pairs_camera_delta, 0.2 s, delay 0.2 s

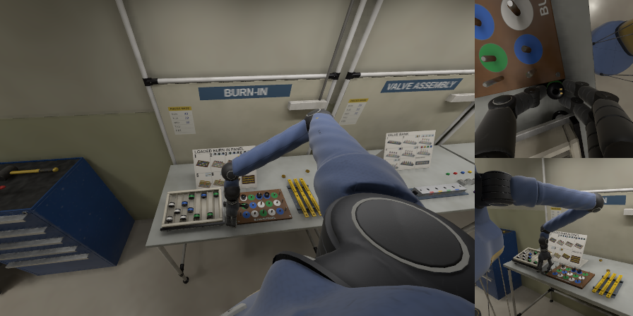R -24 357 923, 1 77 63, -17 63 -76, 23, tips 0 -23 176, 15 25 178, -15 20 177. Base. Camera 890, 0 -77 -64

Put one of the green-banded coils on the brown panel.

position x=+1 y=-12 z=-9 grip=-15 thumb thumb_x=+0 thumb_y=+5 thumb_z=-2 index index_x=+0 index_y=-8 index_z=-2 middle middle_x=+0 middle_y=-2 middle_z=-1 | base forward=+0 left=+0 turn_left=+0.0
